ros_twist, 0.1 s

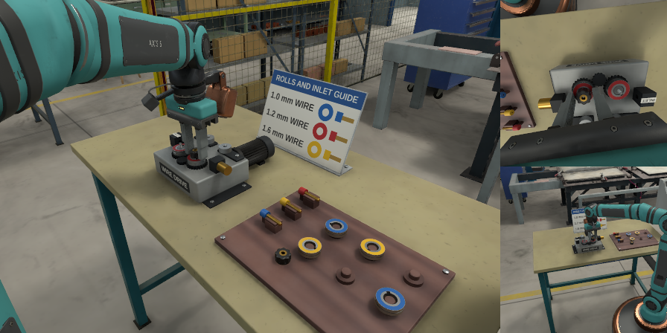R 429 397 84, 0 -1 -100, -30 96 -1, 33. Camera 174 -250 443, 45 74 -51, 85 -53 -2

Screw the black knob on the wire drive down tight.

twist: {linear: {x: 0.000, y: 0.000, z: 0.000}, angular: {x: 0.00, y: 0.00, z: 2.11}}
gripper: {position: 0.033}
